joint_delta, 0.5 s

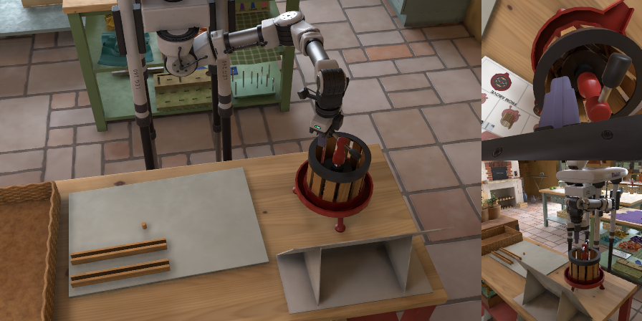R joints -89 104 79 89 77 101 127, 633 369 283, 0 1 -100, -77 64 1, 0. Torso joints 677. Base. Camera 1698 -50 1439, -66 11 -74, 16 99 0

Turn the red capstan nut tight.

R446494500547493490404500 B500500500
